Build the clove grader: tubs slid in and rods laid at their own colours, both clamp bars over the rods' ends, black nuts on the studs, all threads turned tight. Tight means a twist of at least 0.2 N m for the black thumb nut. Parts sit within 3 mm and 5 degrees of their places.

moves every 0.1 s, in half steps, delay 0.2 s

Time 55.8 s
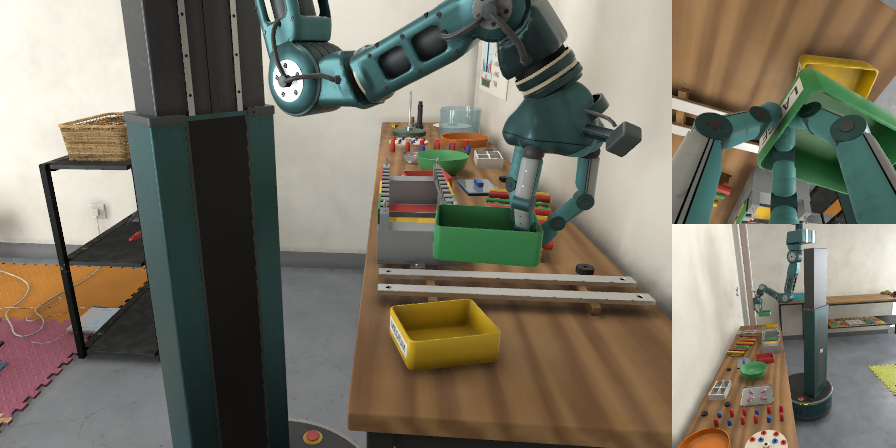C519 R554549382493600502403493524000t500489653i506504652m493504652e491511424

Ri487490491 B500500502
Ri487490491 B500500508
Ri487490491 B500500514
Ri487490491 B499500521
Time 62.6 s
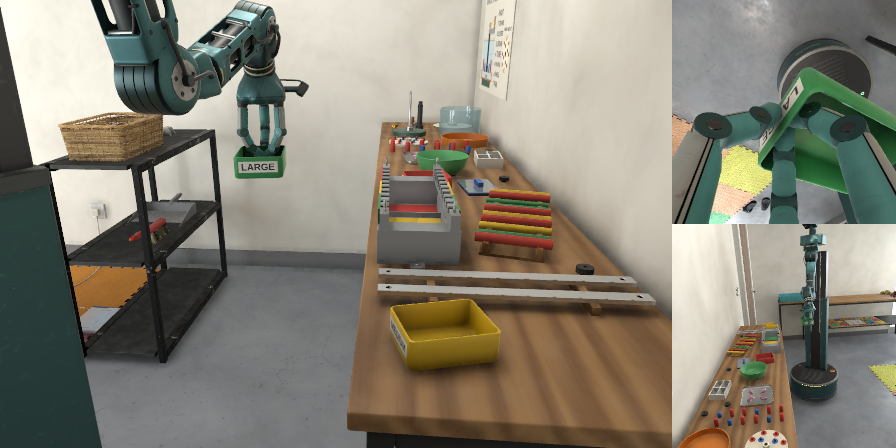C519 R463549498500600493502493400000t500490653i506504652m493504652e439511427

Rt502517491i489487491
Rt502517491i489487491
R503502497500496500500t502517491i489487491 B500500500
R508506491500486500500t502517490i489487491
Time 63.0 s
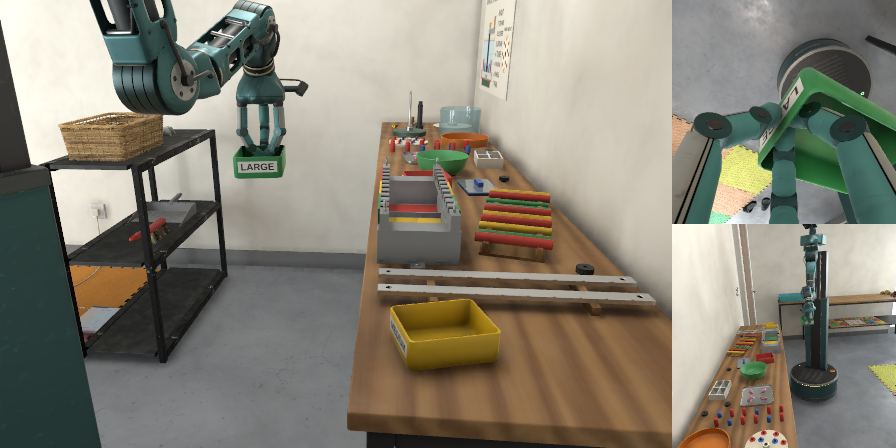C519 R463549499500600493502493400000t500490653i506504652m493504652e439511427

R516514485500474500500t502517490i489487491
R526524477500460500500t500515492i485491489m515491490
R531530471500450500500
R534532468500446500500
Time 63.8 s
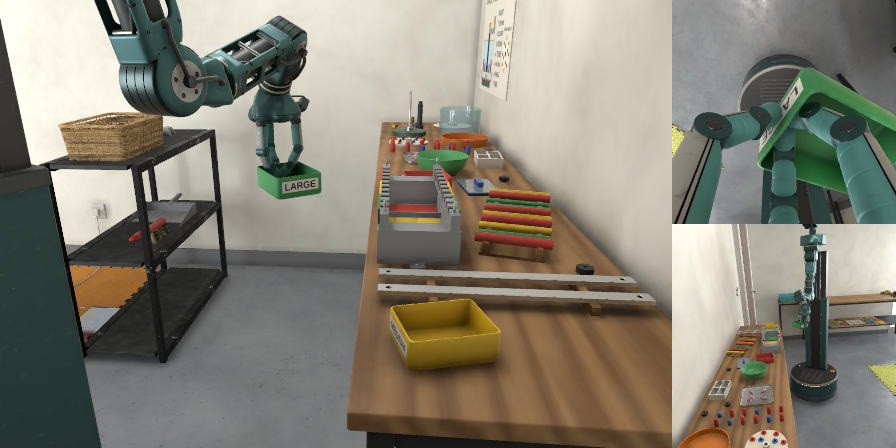C519 R474560489504600494558493419000t500490653i506504652m493504652e444510425

R535532470500442500500
R535536470500444500500
R535540470500444500500
R535546470500444497500
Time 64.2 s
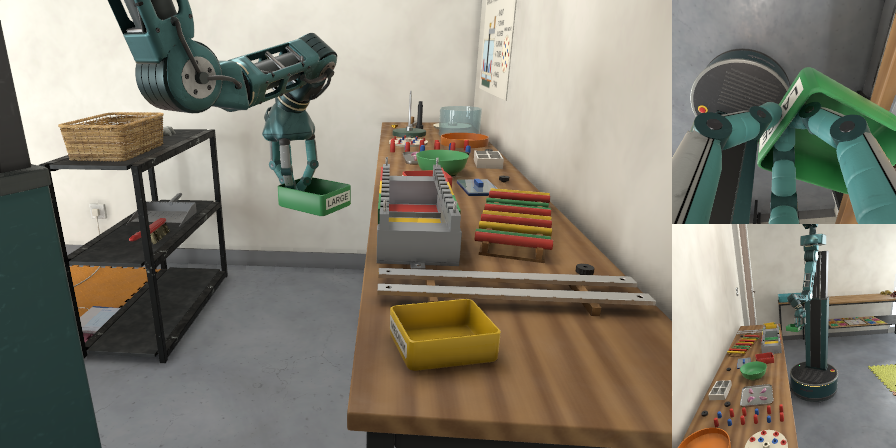C519 R482567482505600497587494450000t500490653i506504652m493504652e449509427

R532546473501450499500
R521540479500462500500
R515526486500476500500
R505512494499488499500
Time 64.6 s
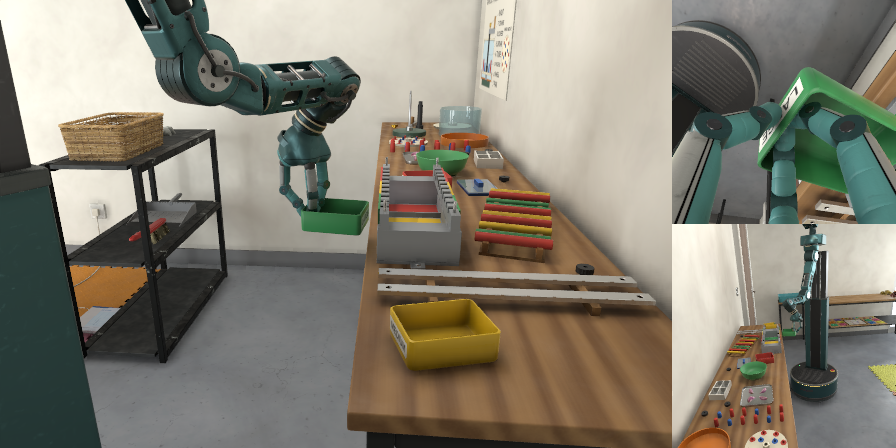C519 R488577476506600499599494484000t500490653i506504652m493504652e455507430

R501502499
hold
hold
R520502499
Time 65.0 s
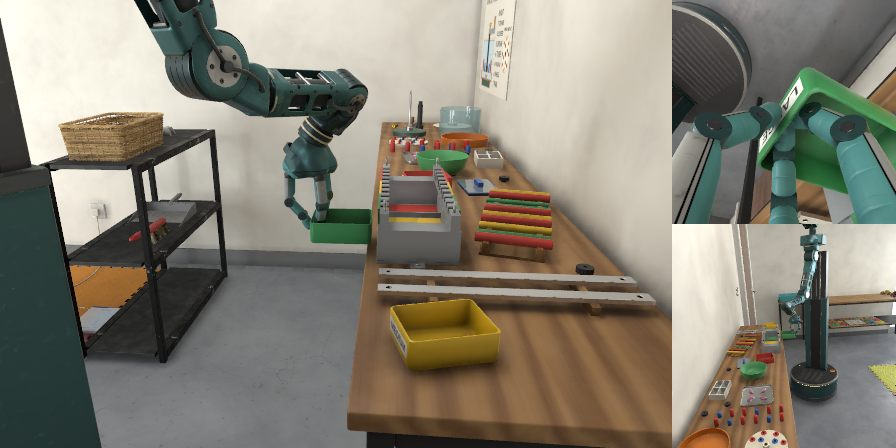C519 R489578476507600499599493489000t500490653i506504652m493504652e455506430

R541506496499502501500
R551506494
R551504494
R551502494499500499500
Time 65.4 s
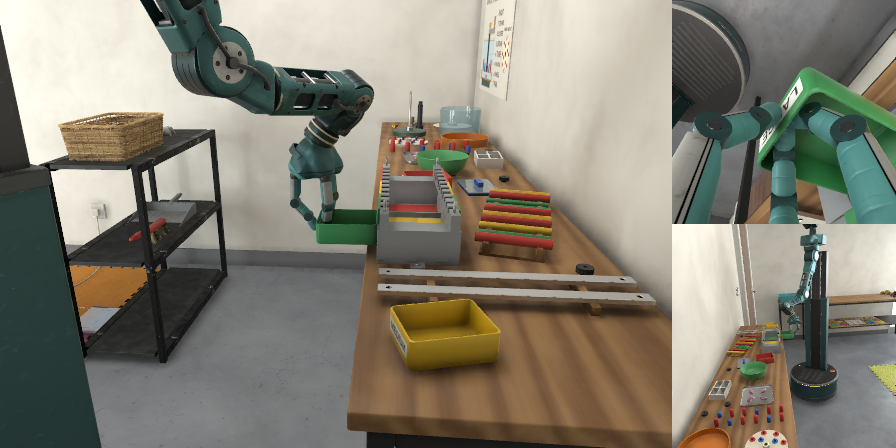C519 R496579475506600498599494489000t500490653i506504652m493504652e461503433

R549500493
R545500495
R539502495i486491490m515491490
R525500499
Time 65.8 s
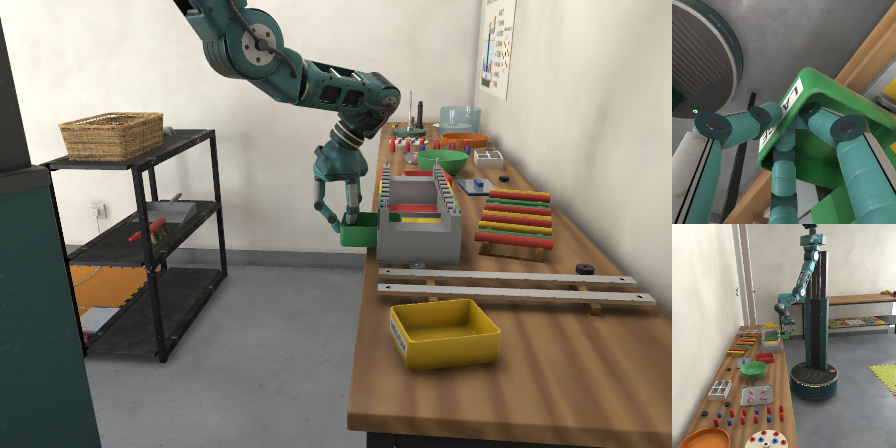C519 R506580474506600498599494489000t500490653i506504652m493504652e471497437

hold
R500500500
R499500499
Rt500512494i489493493m511493493
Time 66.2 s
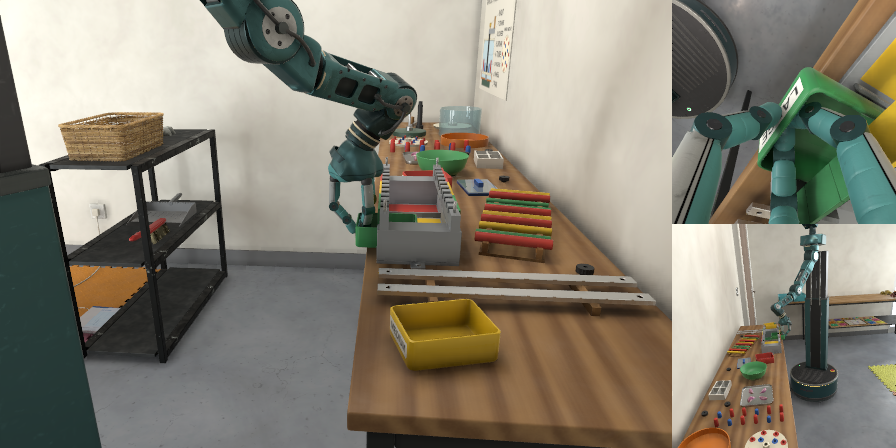C519 R510580473506600498599493489000t500490653i506504652m493504652e474495438

Rt500504498i496498498m504498498
Rt500499500i501500500m499500500
Rt500499500i501501500m499501500
Rt500499500i501501500m498501500
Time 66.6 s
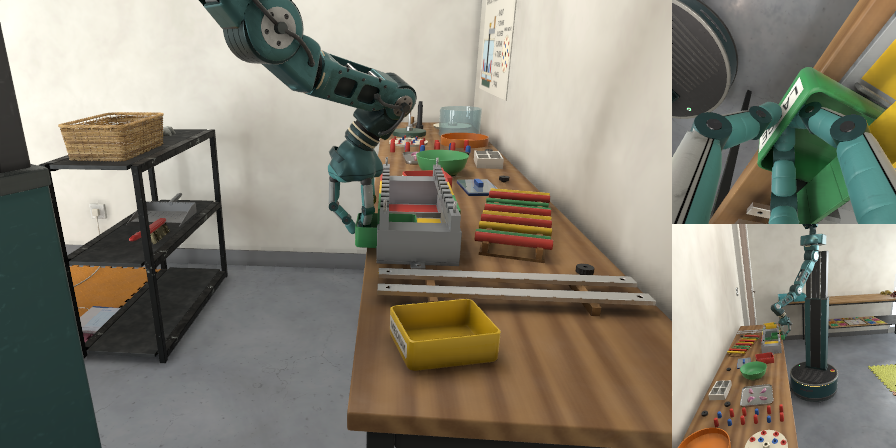C519 R510580473506600498599493489003t500488653i507504652m493504652e474495438

Rt500499499i502501499
Rt500496499i506503500m495503500
Rt500496499i506504500m495503500
Rt500497499
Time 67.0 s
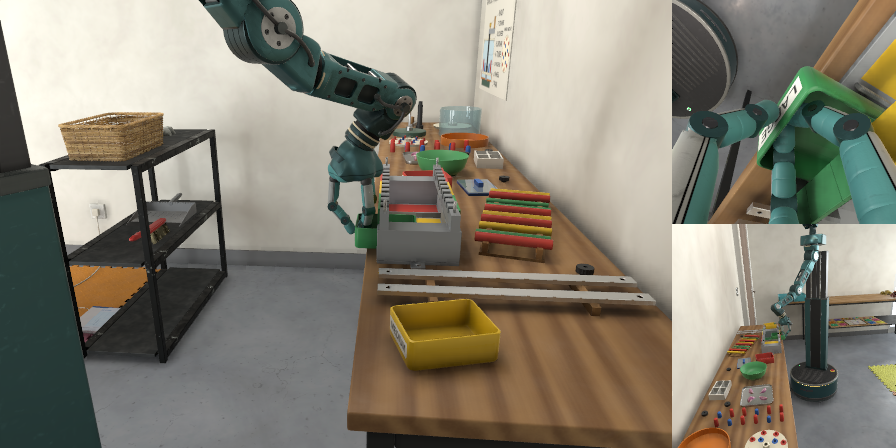C519 R510580473507600498599493489010t500484653i511506652m489506652e474495438

Rt500500499
R500496500t500501500
R500480500
R499464501500500497500
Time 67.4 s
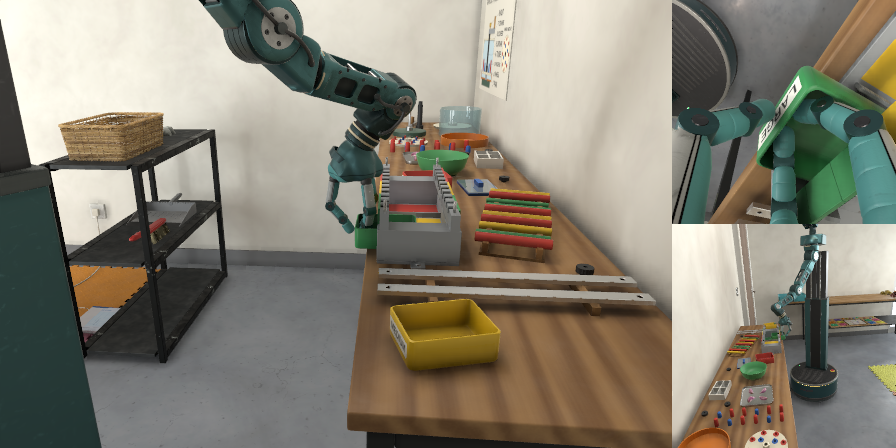C519 R510580473507600498599493489016t500483652i514508652m486508652e474495438

R487468499499502483500
R476480497497504468500
R466494496493504456500
R463506497493506448500
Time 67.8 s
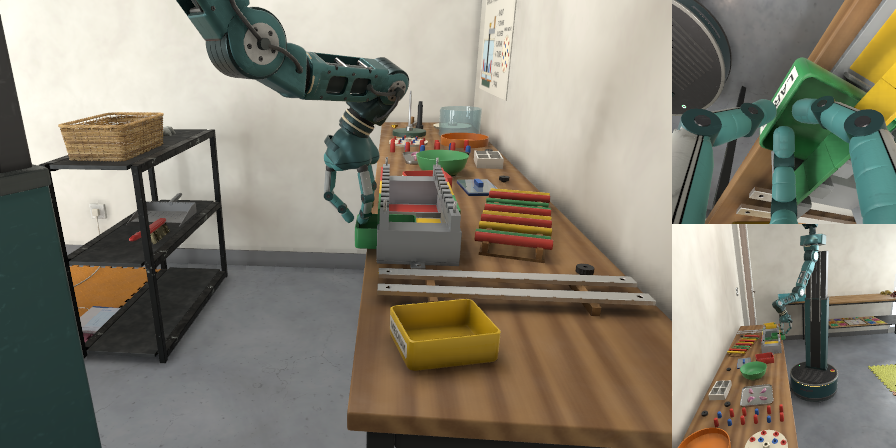C519 R508574473518598497597481487016t500484652i515508652m486508652e463503433

R470518495491508441500
R481526494489508440500
R488532495488508441500
R493534496488508444500
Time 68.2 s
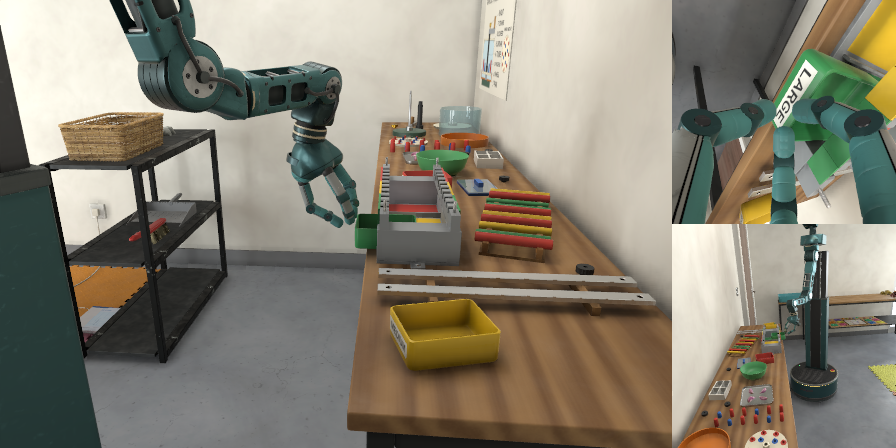C519 R503576472556582488581443485016t500484652i515508652m486508652e444510425

R494530498490506451500
R494522498492504464500
R497512497497502479500
R499504499500500492500
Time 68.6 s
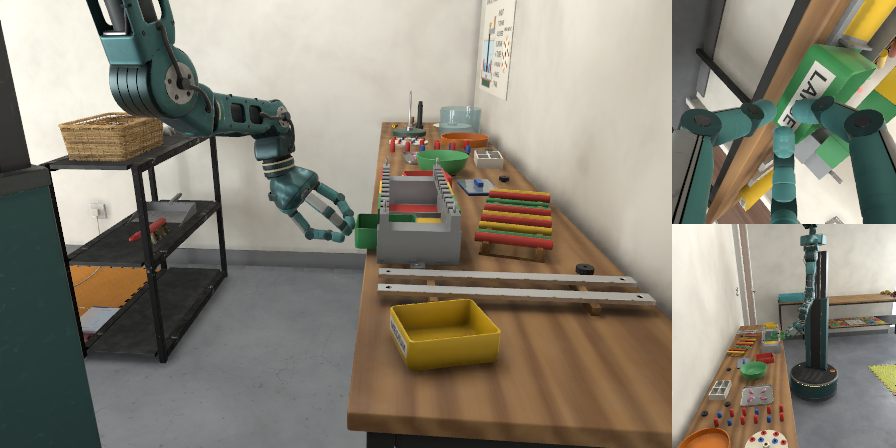C519 R502582471581554480553416487016t500484652i515508652m486508652e439511425

hold
hold
R504500498
R515500498t500501499i498499499m501499499
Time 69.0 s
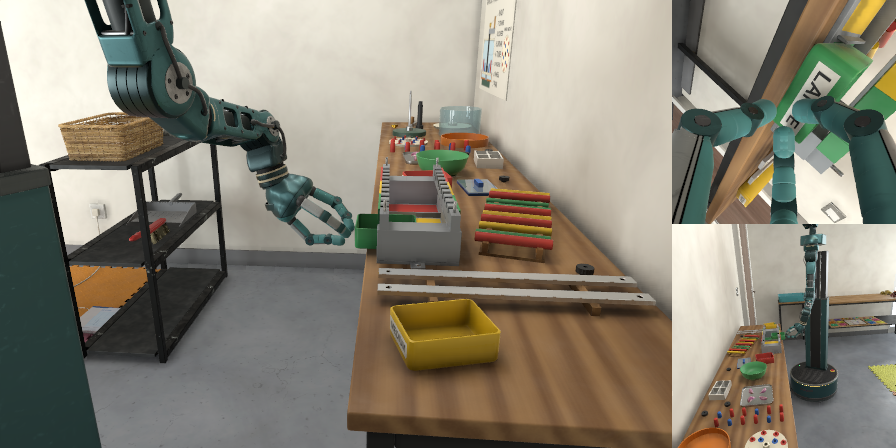C519 R502582471582553480551415487016t500484652i515508652m486508652e438511425

R527498497t500506498i493496497m507496497
R538498496t500501500i499499500m501500500
R542500495t500504498i495497497m505497497
R544500493t500508496i490494494m510494494
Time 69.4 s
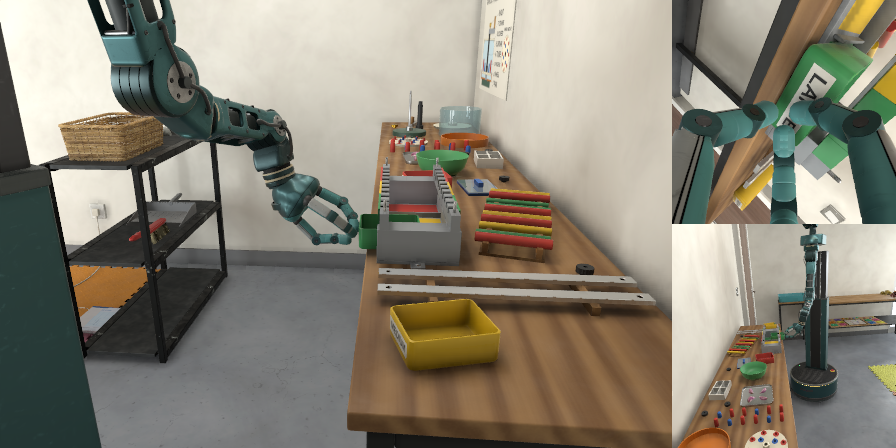C519 R508582470582553480551415487008t500487651i511506651m490506651e440511426

R541500493t500510495i489493493m512493493
R532498497t500507497
R521500497t500499501i500500501m501500501
R510500498t500494503i506504504m493504504
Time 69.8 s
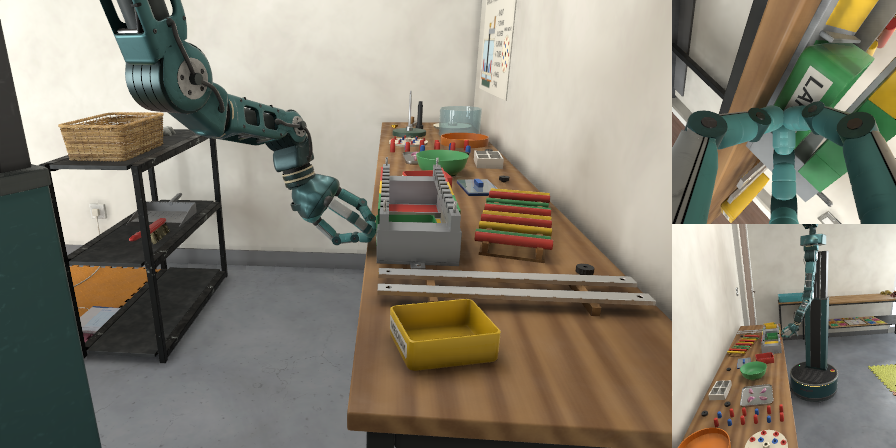C519 R516582469582553480552415487000t500492649i506504648m494504648e444510428

Rt500494503
hold
R500500500m498501501
hold
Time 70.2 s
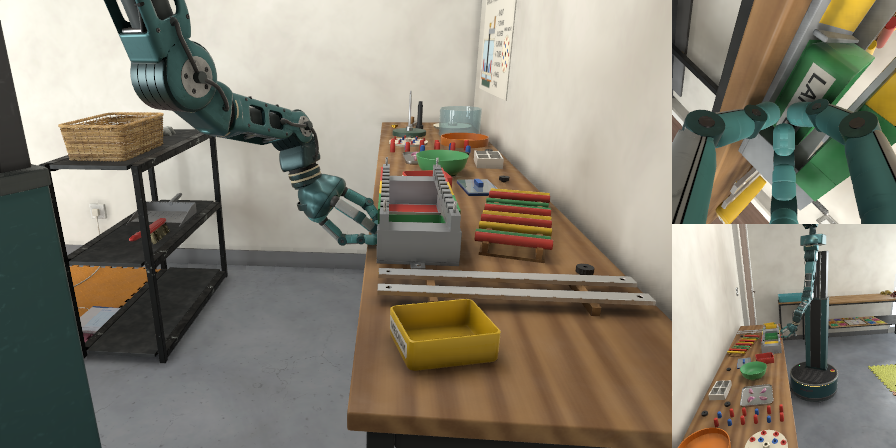C519 R517582469582553480552415487011t500486652i512507652m488507652e445510428

R503500500
R504500498
R507500498
hold
Rm498501501
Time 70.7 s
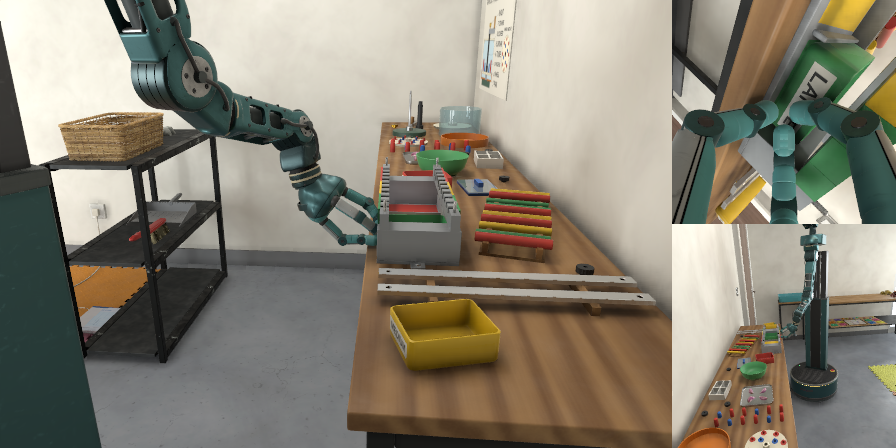C519 R517582469582553480551415487011t500485652i512507652m489507652e445509428

Ri501500501
hold
R501500499t500497500i504502501m494503502
R484496499t500495500i506503501m492505502
R463492502500500503500i507504500m491505501
R444480506502496513500i503502500m495503500
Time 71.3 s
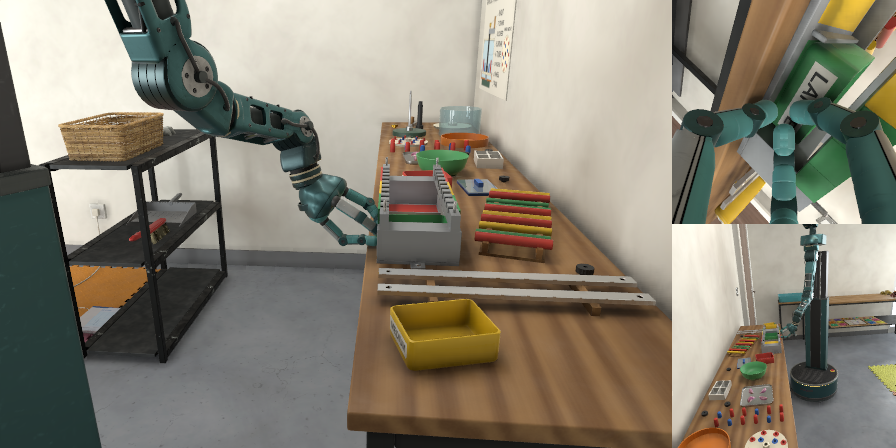C519 R515581469582553480552415487020t500482652i516509653m484509653e444510428

R437466508506492524500m500500499
R451454504506488538500i499499500
R476446497508482548500m502499500
R503444481508470542500
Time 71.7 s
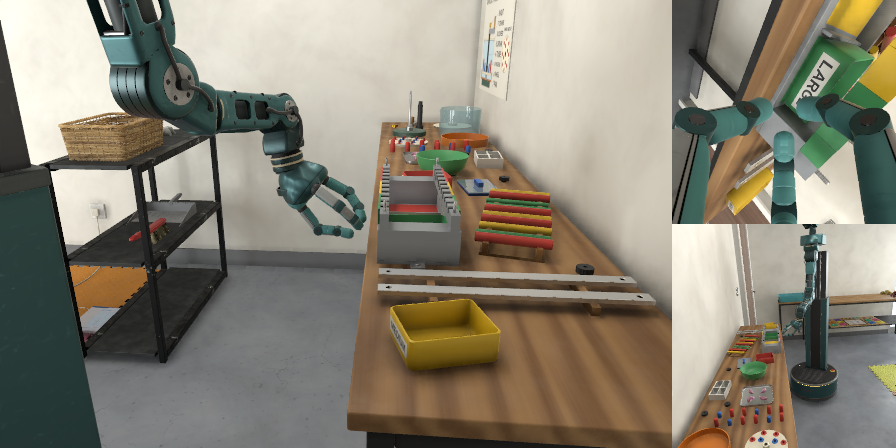C519 R504574470570570487569429489024t500480652i517510653m482510652e439512421

R523446462507458528500
R535448443505448512500
R540454431501444501500
R540466425496442496500
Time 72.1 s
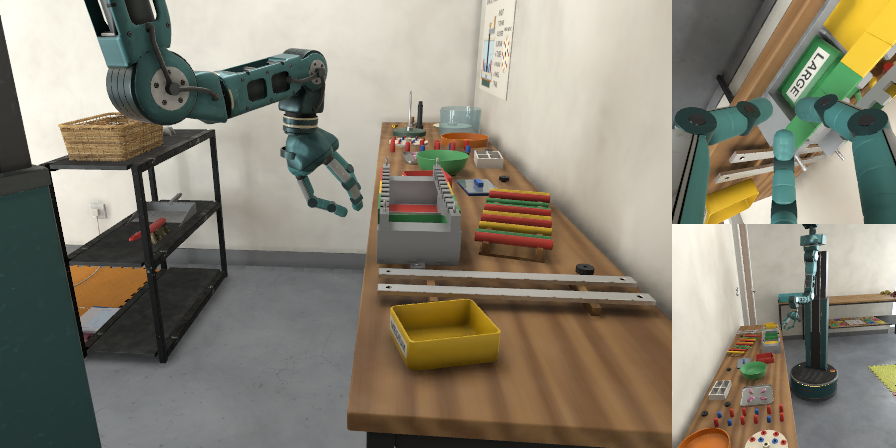C519 R507564463557582508581442507022t500480652i517510653m483510653e440512416

R538480427490442496500
R535492427483444501500
R534500429479444503500
R530502427475446504500
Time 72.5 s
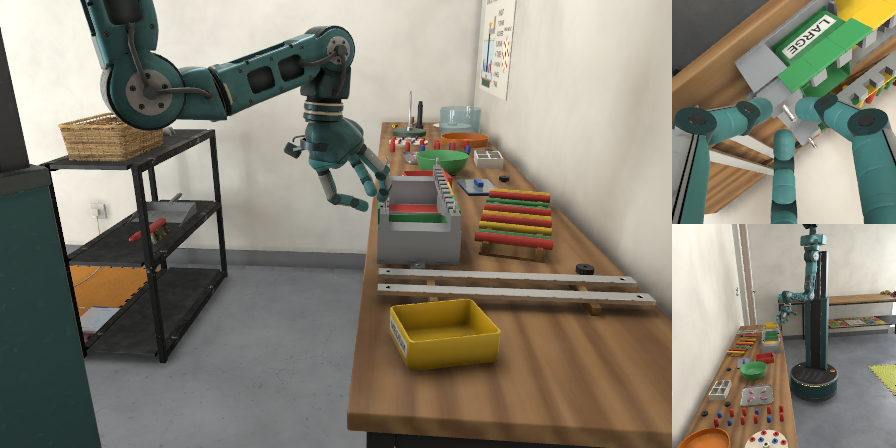C519 R516559446548583528568445548022t500480652i517510653m483510653e440513412

R525502426475448504500
R523502426472448504500
R517502427470446503500
R514502427472446502500
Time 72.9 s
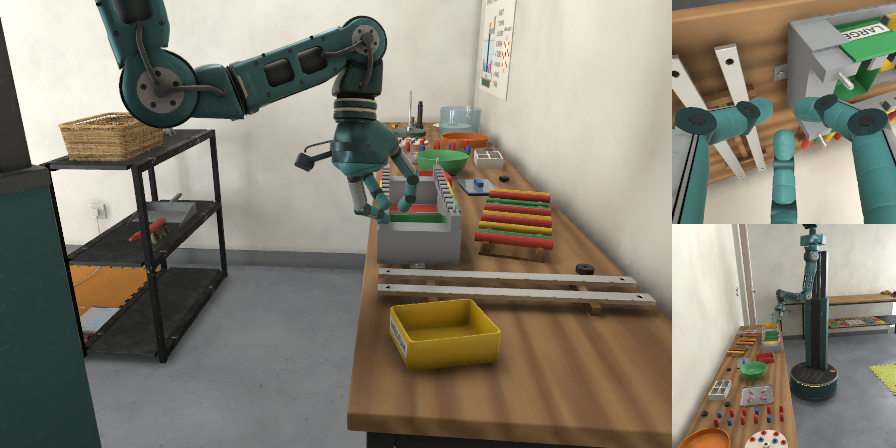C519 R521559430534590528544459580022t500480652i517510653m483510653e446512412

R511502427472448502500
R508502427470448500500
R503502428469448499500
R500502428470448500500
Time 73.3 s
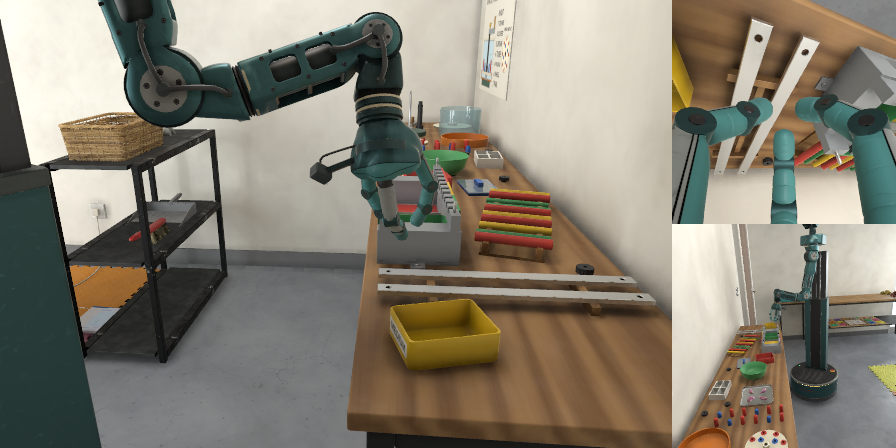C519 R523560416524595521513475596022t500480652i517510653m483510653e447512410

R497504428472448502500
R493512427473448503500
R489522428475448507500
R487530430481448510500
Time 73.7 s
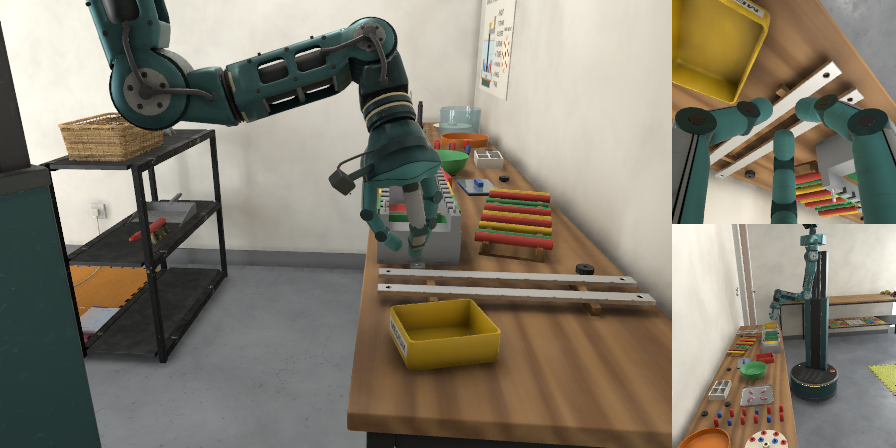C519 R522562398515599508470497595022t500480652i517510653m483510653e443512408

R486534434485450508500
R486528447489458506500
R488518462493470505500
R495510479496484502500
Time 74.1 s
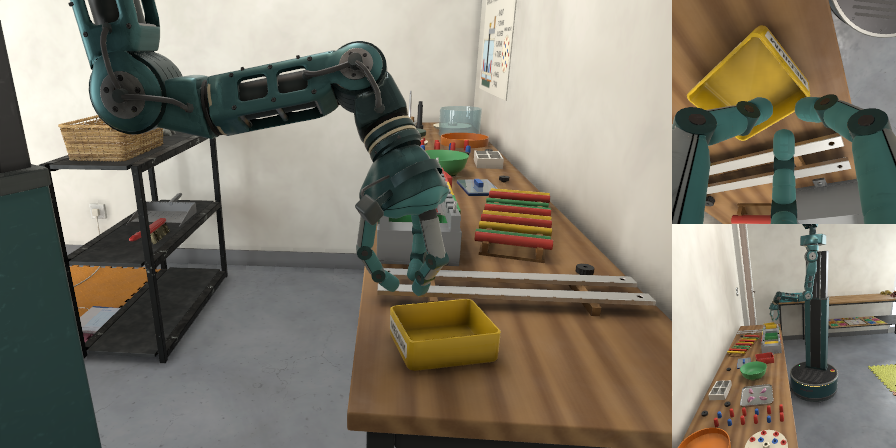C519 R520568386508600502442503582022t500480652i517510653m483510653e439513406

R498504493
hold
hold
R499514501
R497532500
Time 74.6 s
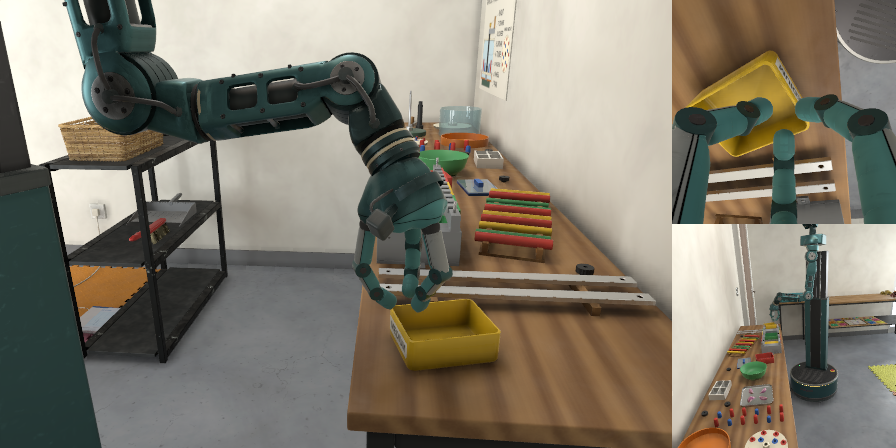C519 R519569383507600501437504577022t500480652i517510653m483510653e438513406

R497544500
R500548500
R503542500500500500500
R500532500
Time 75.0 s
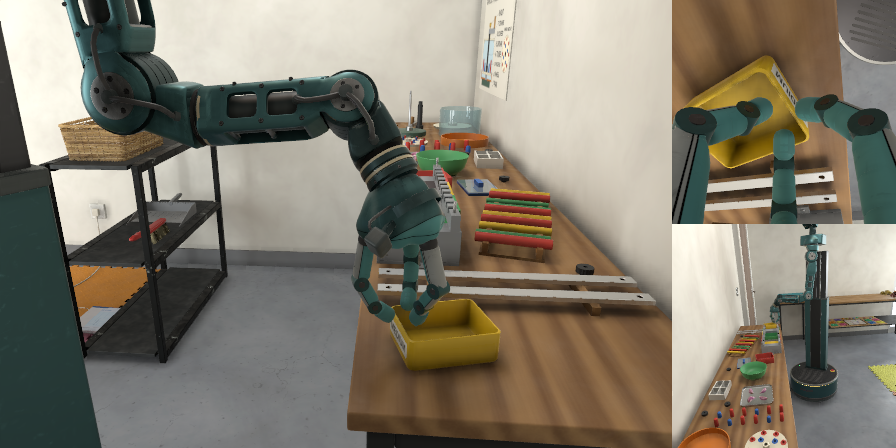C519 R518576383507600501437504577022t500480652i517510653m483510653e439513406

R500516500
hold
R500500500
hold
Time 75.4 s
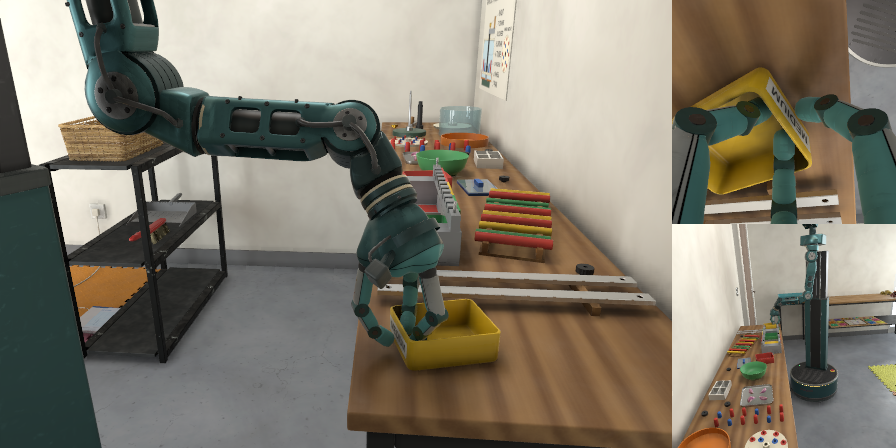C519 R519582383507600501437504577022t500480652i517510653m483510653e439513406

Rt500503500i497498500m503498500
Rt500505500i495497500m505497500
Rt500505500
Rt500505500i495497500m505497500
Rt500505500i495497500m505497500
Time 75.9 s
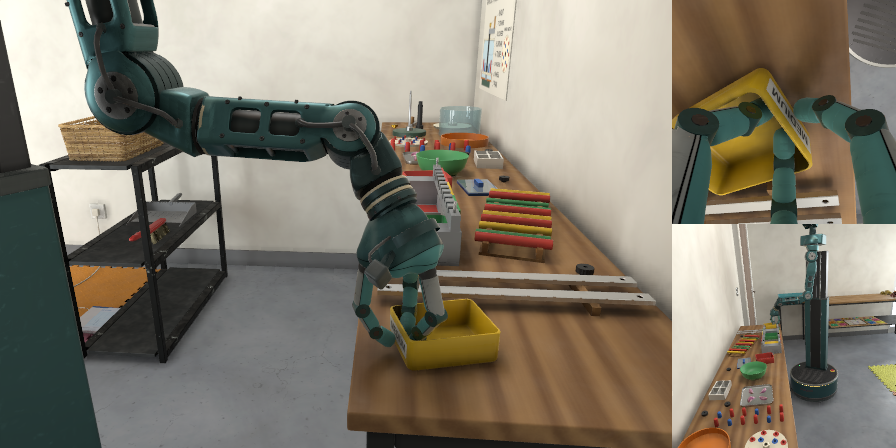C519 R519582383507600501437504577015t500484652i514508653m486508653e439513406

Rt500505500i495497500m505497500
Rt500505500i497498500m505497500
Rt500505500i499500499m506497499
Rt500506500
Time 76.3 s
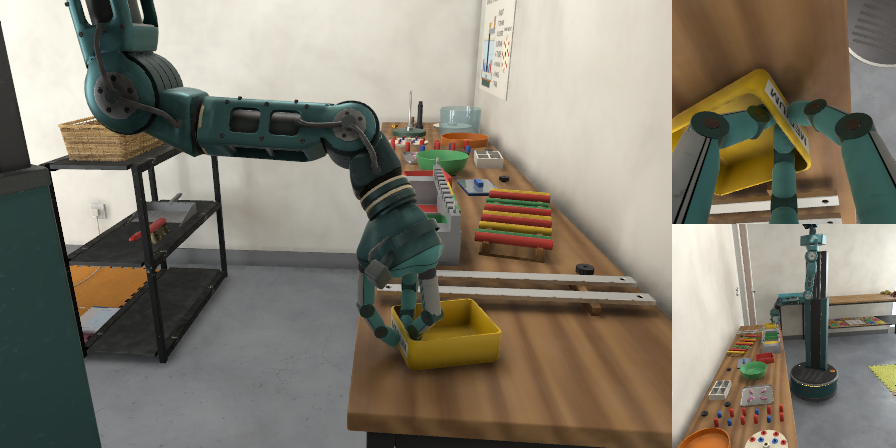C519 R519582383507600501437504577006t500489653i510506654m491505653e439513406

Rt500505497i491495495m507496495
Rt500509494i484491491m513493491
Rt500512491i480488487m517490487
R500496500i481489488
R500478500m516491489
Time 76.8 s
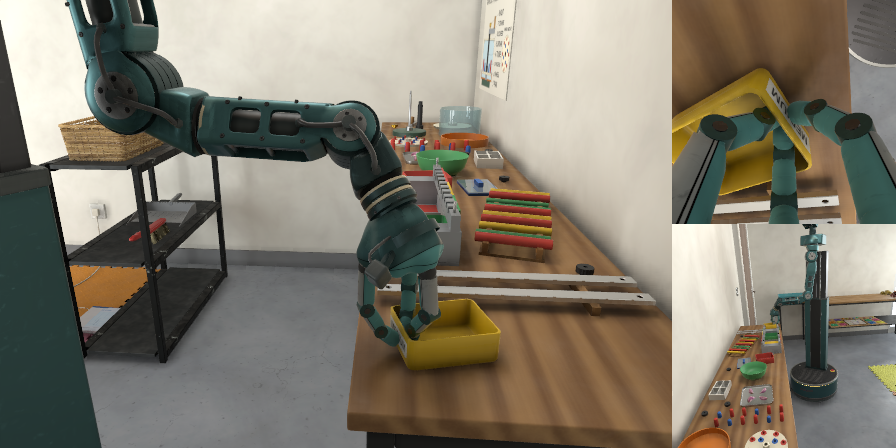C519 R519582383507600501437504577000t500493652i510506653m494504652e439513406

R500456500
R500432500
R500414500
R500402500
